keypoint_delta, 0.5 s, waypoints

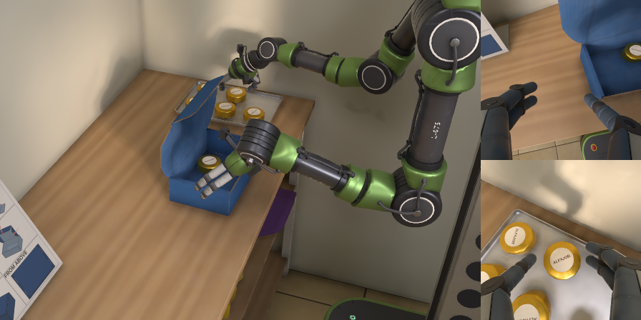R 25 1043 1852, -16 82 55, 96 0 27, 75, tips 0 -46 145, 12 45 146, -12 46 146. L -26 932 1192, -58 79 20, 57 21 80, 71, tips 0 45 145, 12 -44 147, -12 -44 146. Base. Camera 1094, 2 59 81, 100 -4 0

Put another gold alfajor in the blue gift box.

R500525501531499510468499492t500518499i500485500m500485500 L500500500502501504497499497t500500500i500500500m500499500 B500500500
